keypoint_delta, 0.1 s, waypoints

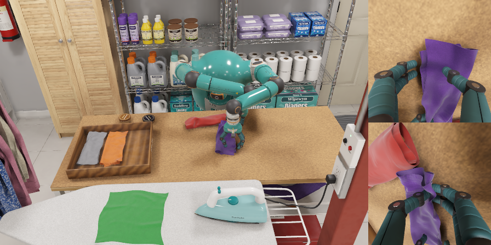R 210 1077 1454, -32 94 6, 93 33 -14, 0, tips 0 -6 142, 12 9 145, -12 8 144. L 190 1078 1289, 1 100 0, -99 1 15, 50, tips 0 34 146, 12 -33 147, -12 -33 147. Base. Camera 1102, -3 58 81, 100 5 0

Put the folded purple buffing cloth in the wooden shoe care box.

R499499500502500500502500500t500514492i500487494m500487494 L501511500503500499494501502t500500500i500500500m500500500 B500500500
